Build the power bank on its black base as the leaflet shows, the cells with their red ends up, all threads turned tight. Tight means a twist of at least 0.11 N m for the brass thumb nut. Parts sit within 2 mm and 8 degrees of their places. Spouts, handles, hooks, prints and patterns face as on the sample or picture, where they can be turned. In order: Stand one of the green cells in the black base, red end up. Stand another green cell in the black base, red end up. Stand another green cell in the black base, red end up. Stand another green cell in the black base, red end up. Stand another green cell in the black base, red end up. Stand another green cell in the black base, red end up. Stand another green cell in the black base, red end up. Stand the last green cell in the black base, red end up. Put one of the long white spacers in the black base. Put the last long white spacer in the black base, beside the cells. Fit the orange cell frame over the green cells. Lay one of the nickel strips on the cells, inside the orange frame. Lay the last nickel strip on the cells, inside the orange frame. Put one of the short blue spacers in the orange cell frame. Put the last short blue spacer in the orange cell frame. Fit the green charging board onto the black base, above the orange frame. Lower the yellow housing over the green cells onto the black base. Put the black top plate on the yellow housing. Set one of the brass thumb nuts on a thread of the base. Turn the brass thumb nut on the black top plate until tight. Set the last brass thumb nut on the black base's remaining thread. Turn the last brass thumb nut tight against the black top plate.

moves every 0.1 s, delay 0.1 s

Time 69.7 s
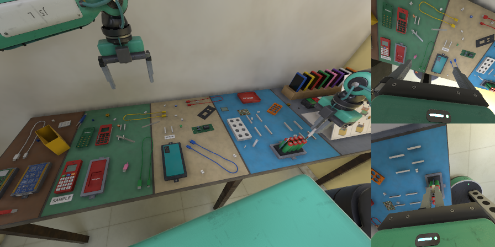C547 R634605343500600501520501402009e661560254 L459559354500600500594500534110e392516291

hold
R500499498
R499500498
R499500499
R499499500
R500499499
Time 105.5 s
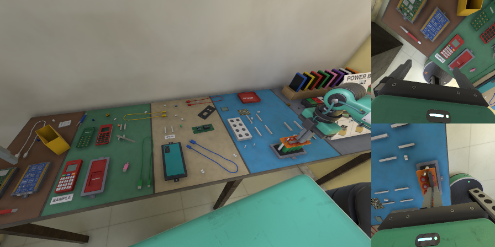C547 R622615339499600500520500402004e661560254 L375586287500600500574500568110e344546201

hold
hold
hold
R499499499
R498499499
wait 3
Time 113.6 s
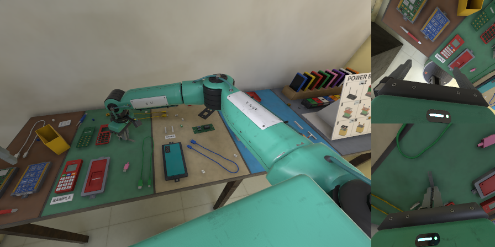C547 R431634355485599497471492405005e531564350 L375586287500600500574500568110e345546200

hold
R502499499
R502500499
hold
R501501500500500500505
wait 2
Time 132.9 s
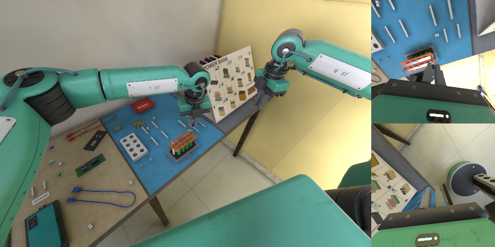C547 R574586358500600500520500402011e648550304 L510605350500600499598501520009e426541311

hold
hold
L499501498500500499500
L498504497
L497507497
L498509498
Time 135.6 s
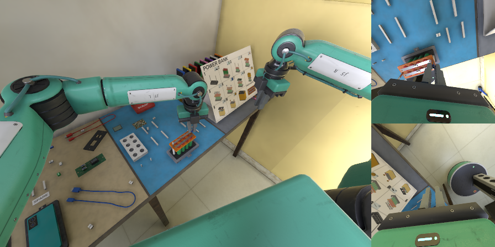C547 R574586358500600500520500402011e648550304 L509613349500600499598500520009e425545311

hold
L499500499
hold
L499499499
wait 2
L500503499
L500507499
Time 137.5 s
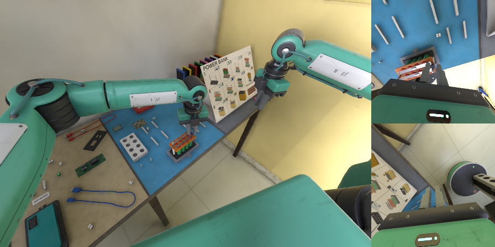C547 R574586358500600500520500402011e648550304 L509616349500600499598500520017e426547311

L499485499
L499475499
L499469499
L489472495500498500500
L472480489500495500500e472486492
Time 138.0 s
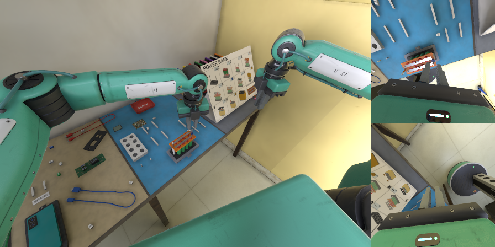C547 R574586357500600500520500402011e648550304 L509606349500600499598500520017e425543311

L457490483500493500500e459489488
L450498481500491500500
L449502480500490500500
L449503480500490500500
L449503480499491500503
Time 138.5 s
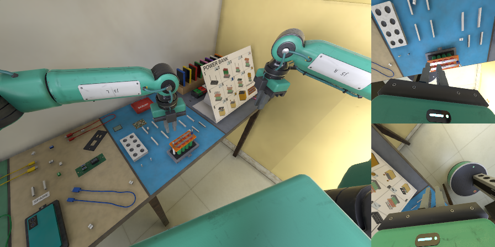C547 R574586358500600500520500402011e648550304 L485603340501600500594499535017e404538303

L449503481499491500500
L449503481500491500500e459498472
L449503481500491501500e459498469
L449502480500491501500e461501467
L449503480500490500500e462504464
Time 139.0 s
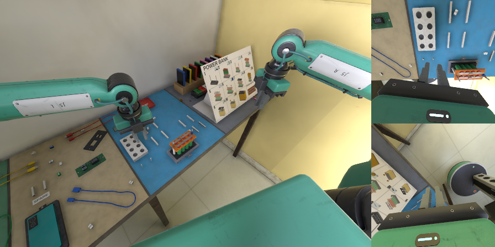C547 R574586358500600500520500402011e648550304 L458605330501600500586500550020e379537288

L449503481500490500500e463504461
L449502481499491500500e466505460
L449502481499491501500e468505458
L449503480500491501500e471506456
L449503480500491500500e474506454
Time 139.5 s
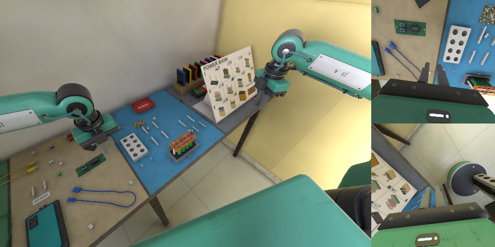C547 R575586358500600500520500402011e648550304 L431607320501600500576500565020e360540266

L448503481500491500500e477505453
L448503481500490501500e480506453
L449503481500490501500e483506453
L449503481500491500500
L449503481500491500500
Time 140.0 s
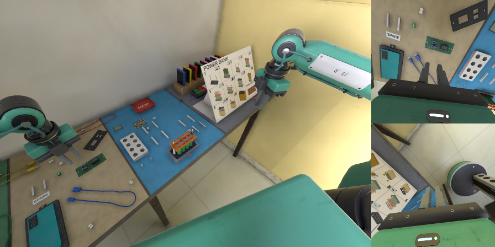C547 R575586358500600500520500402011e648550304 L404609310501600500563500577020e348543240

L449503480500490501500
L449503480500490501500
L450503481500491500500
L450503481500491500500e499505464
L449502481500491501500e500504466
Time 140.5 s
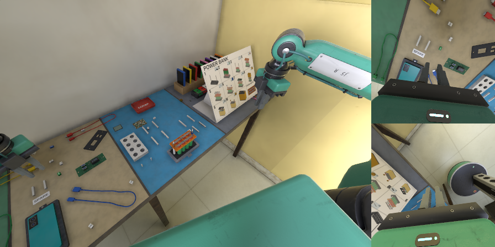C547 R575586358500600500520500402011e648550304 L377611300501600500549499587020e344548215

L449502481500491501500e502505471
L450503481500491500500e502506473
L450503481500490500500e503505476
L450502481500490501500
L450503481500491501500
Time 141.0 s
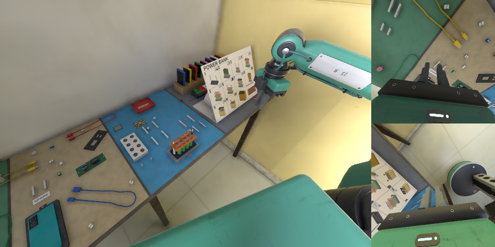C547 R575586358500600500520500402011e648550304 L350613290501600500533500594020e345551198

L449503481500491501500
L449502481500491501500
L450502481500491501500
L450503480500490500500
L450503481500490500500
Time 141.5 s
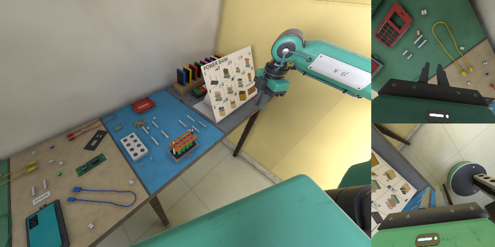C547 R575586358500600500520500402011e648550304 L322615280500600500516500599020e346553190

L450503481500491501500
L450502481500491501500
L451502481500491501500
L451503482500491501500
L450502482500490501500
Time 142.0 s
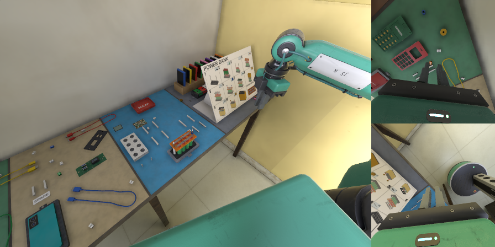C547 R575586358500600500520500402011e648550304 L295617269501600500499500600020e346553191

L461501486500492501500e498496517
L482500493
hold
hold
hold
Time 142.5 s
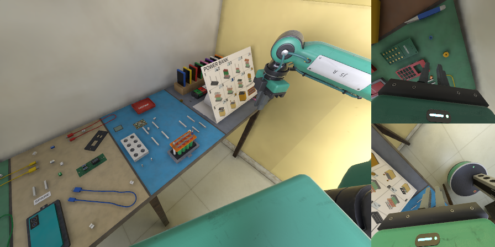C547 R575587358500600500520500402011e649550304 L282618264500600500490500600020e345553197

hold
hold
L502499501
L503499502
hold
hold
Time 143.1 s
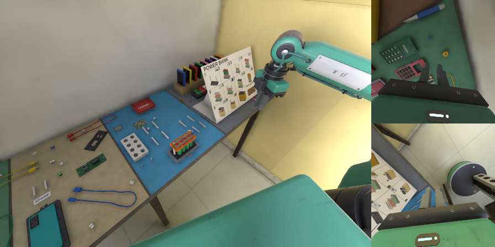C547 R575587358500600500520500402011e649550304 L282618265500600500490500600020e345553197

hold
L480501491500496500500
L460505484500493500500
L460517485500493500500
L473526489500495500500
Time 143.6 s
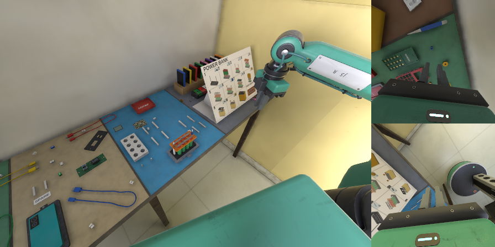C547 R575587358500600500520500402011e649550304 L272620261500600500484500599020e344553202

L486525493500497501500
L496518497
L500509499
hold
hold
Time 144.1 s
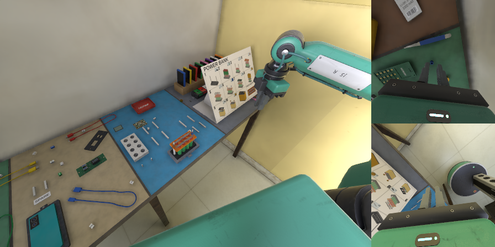C547 R575587358500600500520500402011e649550304 L266631259500600500480500598020e344557210

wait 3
L502498498
hold
L501498499
hold
hold
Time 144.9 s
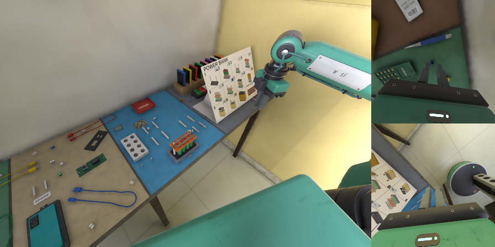C547 R575587358500600500520500402011e649550304 L266630259500600500480500598020e344557210

L501507498e499499505
L501514496
L500513497
L501508498
L501503500500500499500
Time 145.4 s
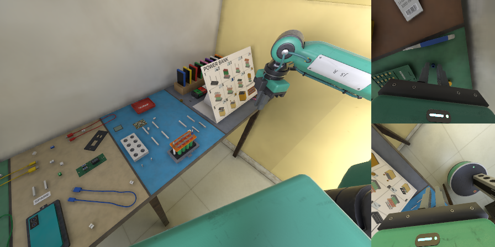C547 R575586358500600500520500402011e649550304 L266635258500600500480500598020e344557211

hold
L501499500
hold
L501498499500500501480
hold
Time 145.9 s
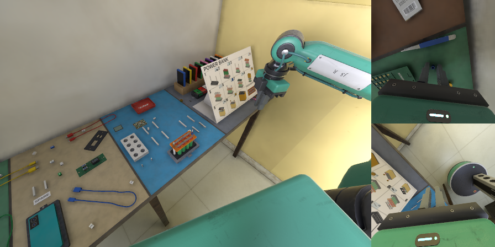C547 R575586358500600500520500402011e649550304 L266636258501600500480500598020e344558212

hold
hold
hold
hold
L501488499
L502475499
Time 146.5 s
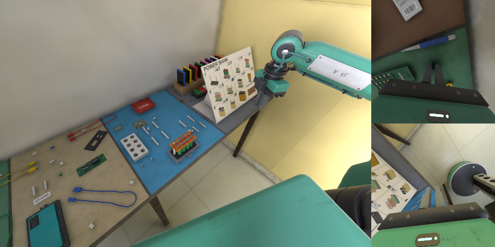C547 R575586358500600500520500402011e649550304 L266636258500600500480500598009e344558212

L506462501
L513456503
L529466508
L543481512
L551491515
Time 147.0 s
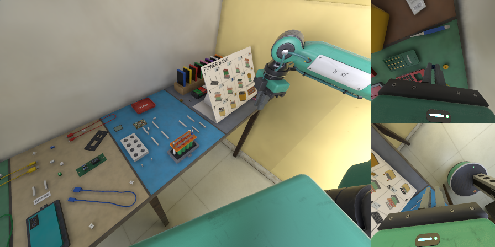C547 R575586358500600500520500402011e649550304 L275619261499600500480500598009e344553202

L554494517
L555495518
R501500499 L554495517
L554495516
L554496516
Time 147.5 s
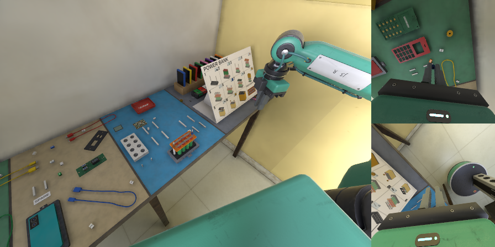C547 R575586358500600500520500402011e649550304 L302615270499600500480500598009e346554189

L554496516
L555496517
L555497517
L554496517
L554496517
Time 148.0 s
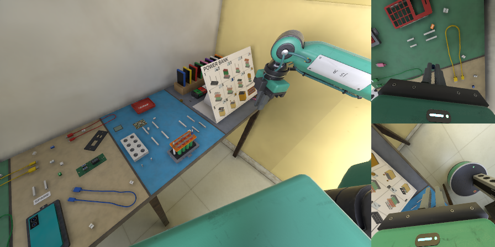C547 R575587358500600500520500402011e648550304 L331613279499600500480500598009e347554188

L554496516
L553496516
Re498500501 L553495516e496492523
Re498500501 L553495516500500499500e496489527
L553495516e497490531
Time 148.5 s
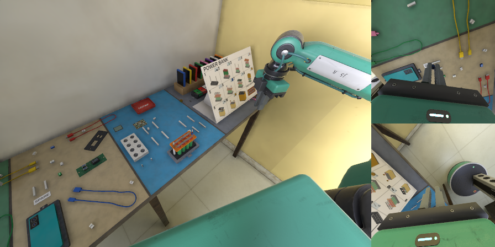C547 R575587358500600500520500402011e648550304 L359611289499600500480500598009e345553196

L553496516
L552495516
L552495516
L553495516
L553495516e505488548
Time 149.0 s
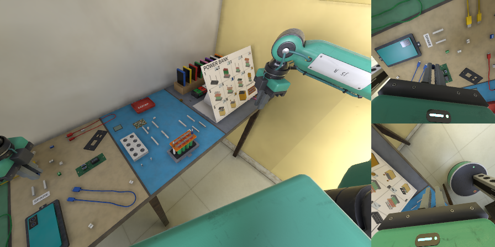C547 R575586358500600500520500402011e648550304 L387608298499600500480500598009e344547214

L553495516e507487549
L552495516e510489550
L552495516e513491551
L552495516e517490552
L553495516e521491553
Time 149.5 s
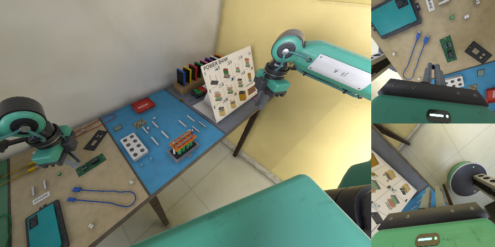C547 R575586358500600500520500402011e648550304 L415606307499600500480500598009e348541241

L553495516e525492553
L552495515500500499500e529492551
L551495515
L552495516
L552496516
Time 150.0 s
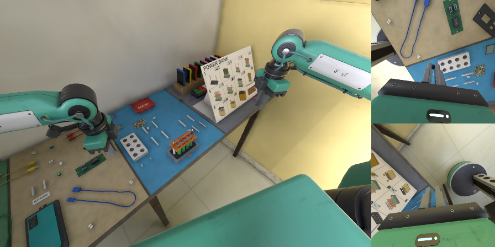C547 R575586358500600500520500402011e648550304 L443603317500600500480500598009e362536268

L552496515
L551495515e543494539
L551495515
L551495516
L551496515
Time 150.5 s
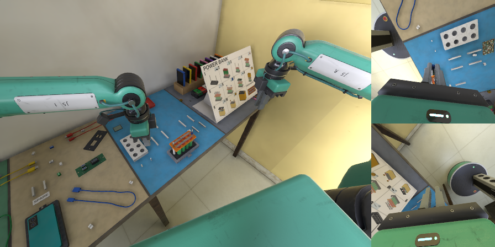C547 R574586358500600500520500402011e648550304 L471602326500600500480500598009e384533291

L547500514
L539506512
L523512507
L508514501
L500510498
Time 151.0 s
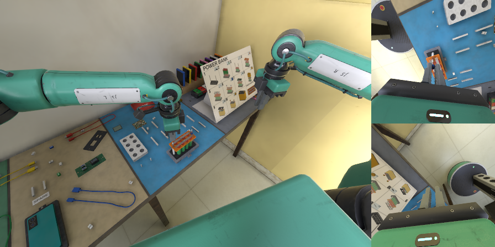C547 R574586357500600500520500402011e648550304 L490605332500600500480500598009e403535303

hold
L499499499
hold
hold
hold
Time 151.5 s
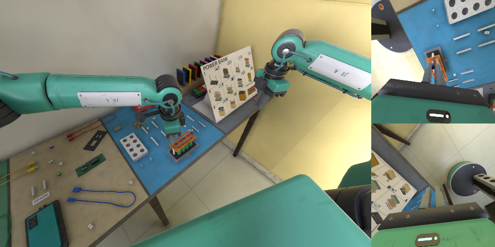C547 R574586357500600500520500402011e648550304 L491607332500600500480500598009e404537303

L498499498
L497499498
hold
hold
hold
L500505499
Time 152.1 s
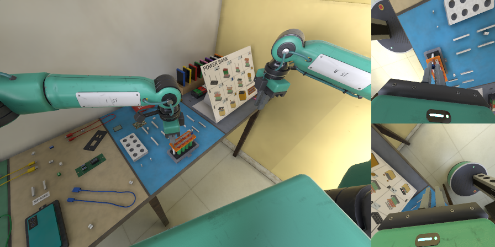C547 R574586357500600500520500402011e648550304 L490606332500600500480500598009e403537303

L500510498500500501500
L500510498
L500506499
hold
hold
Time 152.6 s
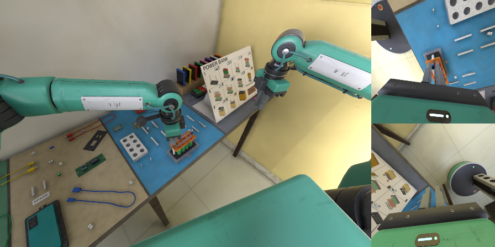C547 R574586357500600500520500402011e648550304 L490610332499600500480500598009e404539304

hold
L499503499
L499506499e502501501
L500505499
hold
hold
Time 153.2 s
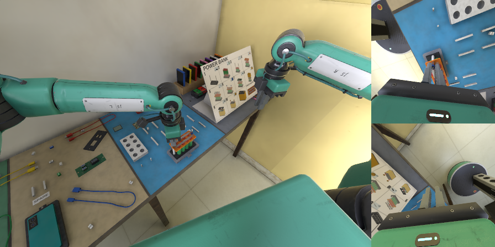C547 R574586357500600500520500402011e648550304 L490613332499600500480500598009e404539304

L498500498
L499500499
L500500500
L500499499
L500500498
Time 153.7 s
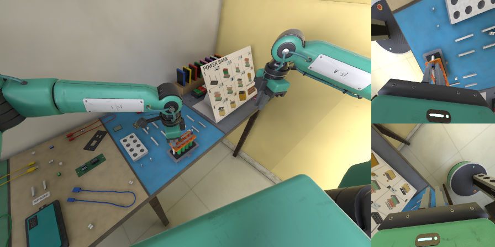C547 R574586357500600500520500402011e648550304 L490613332499600500480500598009e404539304

L499500499
hold
hold
L501499498
L500500498
L499500499
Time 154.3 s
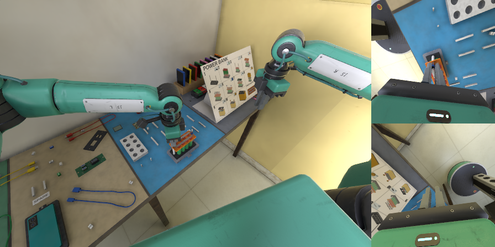C547 R574586357500600500520500402011e648550304 L490613332499600500480500598009e404539304

hold
hold
L499503499
L499507499
L500508499
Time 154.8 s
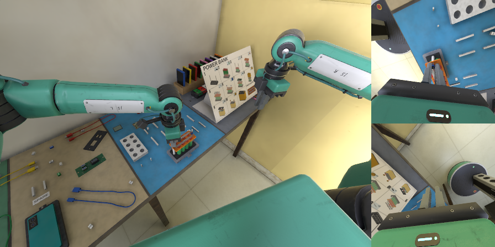C547 R574586357500600500520500402011e648550304 L490614332499600500480500598009e404540304

L500505499
hold
hold
hold
L499500499500500500510
L499500499500500500508
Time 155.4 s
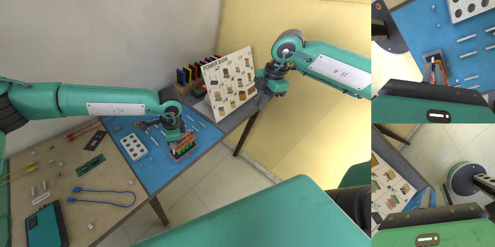C547 R574586357500600500520500402011e648550304 L490616332499600500480500598009e405541304

hold
L500499498
L500494498
L500484498
L499475499
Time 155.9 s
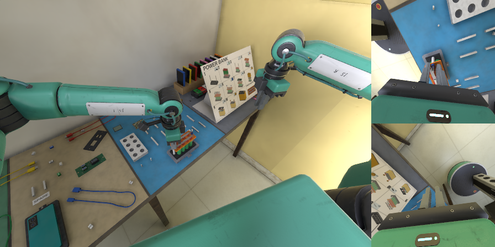C547 R574586357500600500520500402011e648550304 L490616332499600500480500598017e405541304

L499469499
L488474498500497500500
L470485496500494500500
L454496495500491500513
L447504495500490500500
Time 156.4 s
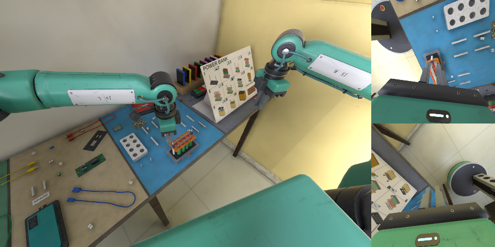C547 R574586357500600500520500402011e647550304 L484604332499600500476500597017e398535300

L446509495500490500500e459504474
L447511494500490500500e461503472
L447510494500489500500
L446510494500489500500
L446510495500490500500
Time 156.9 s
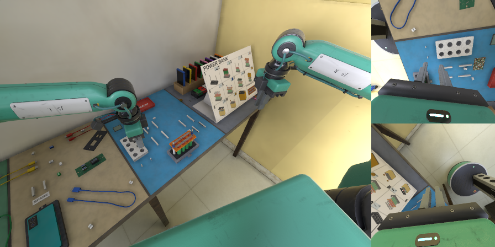C547 R574586357500600500520500402011e648550304 L457608329500600500458500591030e377536285

L446510495500490500500
L447510494500490500500
L447510494500490501500e475505466
L447510494500490501500e478506467
L447510495500489500500e479507466
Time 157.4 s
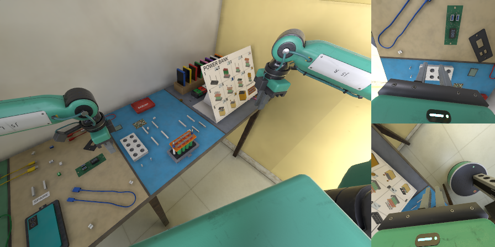C547 R575586358500600500520500402011e648550304 L428614326500600500441500581030e360540266

L452516495500490500500e484509472
L462524496501493500500
L476527497500496500500
L490523499
L498514500
